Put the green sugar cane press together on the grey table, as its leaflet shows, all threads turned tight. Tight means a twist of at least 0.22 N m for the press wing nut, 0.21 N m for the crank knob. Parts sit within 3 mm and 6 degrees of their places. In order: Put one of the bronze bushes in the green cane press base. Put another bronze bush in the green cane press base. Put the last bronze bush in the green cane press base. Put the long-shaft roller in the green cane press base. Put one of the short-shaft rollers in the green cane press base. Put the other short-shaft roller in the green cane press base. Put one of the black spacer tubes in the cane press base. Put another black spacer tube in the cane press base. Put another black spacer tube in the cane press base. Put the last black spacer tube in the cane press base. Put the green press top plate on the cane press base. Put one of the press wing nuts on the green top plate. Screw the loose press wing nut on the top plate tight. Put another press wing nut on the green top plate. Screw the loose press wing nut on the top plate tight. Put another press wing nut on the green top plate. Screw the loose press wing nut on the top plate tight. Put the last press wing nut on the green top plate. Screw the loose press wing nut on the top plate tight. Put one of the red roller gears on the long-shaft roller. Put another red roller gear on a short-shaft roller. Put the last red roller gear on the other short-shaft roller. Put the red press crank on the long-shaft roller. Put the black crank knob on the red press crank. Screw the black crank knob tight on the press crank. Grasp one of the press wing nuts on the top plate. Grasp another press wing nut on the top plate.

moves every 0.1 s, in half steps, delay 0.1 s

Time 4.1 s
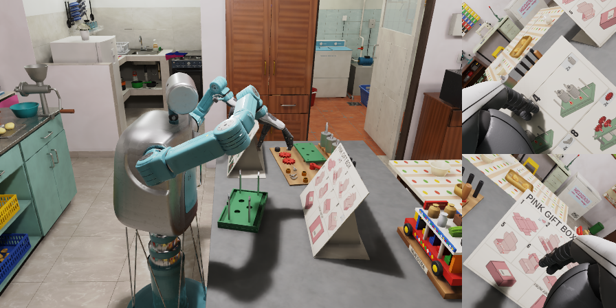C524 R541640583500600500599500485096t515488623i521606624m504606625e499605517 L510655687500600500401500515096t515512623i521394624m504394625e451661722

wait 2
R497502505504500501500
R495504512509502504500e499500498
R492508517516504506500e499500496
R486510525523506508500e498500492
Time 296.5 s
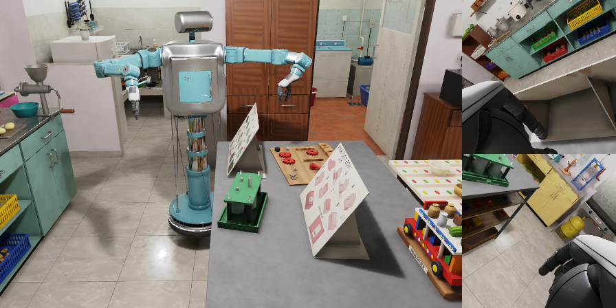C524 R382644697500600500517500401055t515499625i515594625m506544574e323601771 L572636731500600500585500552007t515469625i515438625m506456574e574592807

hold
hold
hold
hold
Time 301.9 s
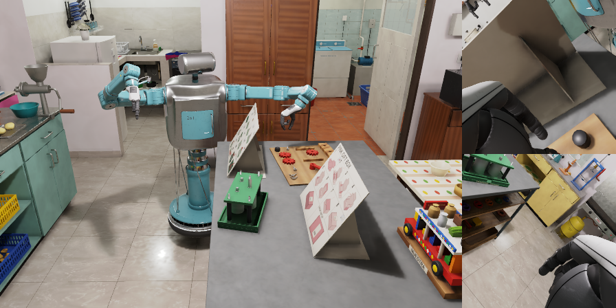C524 R382644697500600500517500401055t515499625i515594625m506544574e329640752 L578679731500600500598500518007t515469625i515438625m506456574e577645794

L511576501500518500500
L507550502499512498500
L504530501499508498500
L502514499
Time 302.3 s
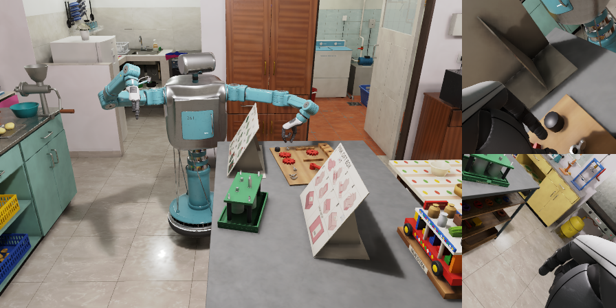C524 R382644697500600500517500401055t515499625i515594625m506544574e329640752 L581696732500600500600500503007t515469625i515438625m506456574e576651791

hold
L500500500500500500500
hold
L500504500
L500518500
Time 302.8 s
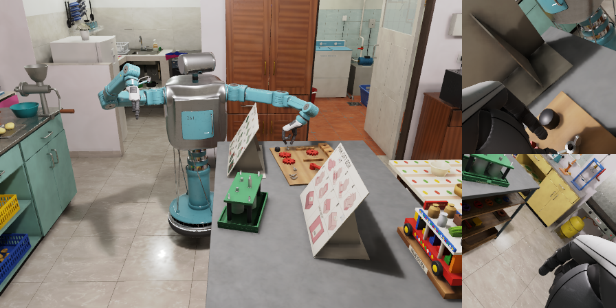C524 R382644697500600500517500401055t515499625i515594625m506544574e329640752 L581698732500600500600500501007t515469625i515438625m506456574e575652790

L502532499
L502536499
L500532500
L500524500
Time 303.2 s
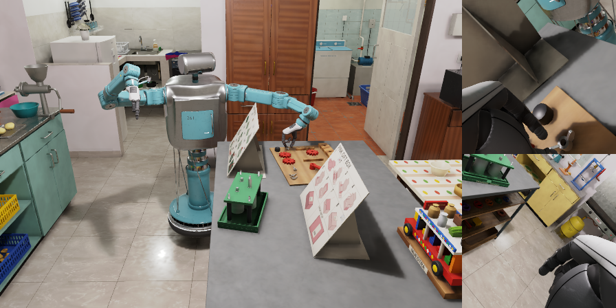C524 R382644697500600500517500401055t515499625i515594625m506544574e329640752 L582704732500600500600500501007t515469625i515438625m506456574e575654790

L500516500
L500510500
hold
hold
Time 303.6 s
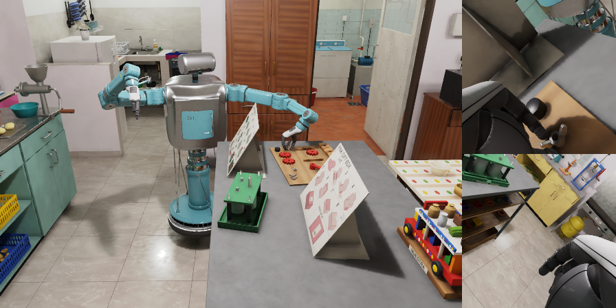C524 R382644697500600500517500401055t515499625i515594625m506544574e329640752 L582708732500600500600500502007t515469625i515438625m506456574e575655790

Lt500497500i500502500
Lt500494500i500505500
hold
Lt500494500i501505500
Lt500495500i501505500
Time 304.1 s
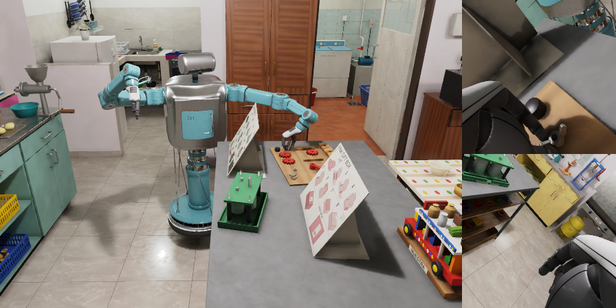C524 R382644697500600500517500401055t515499625i515594625m506544574e329640752 L582708732500600500600500502000t515464625i516442626m506456574e575655790

Lt500495500i501505500
Lt500495500i501505500
L500496500t500495498i500504498
L500490500t501492497i501508497m500500498
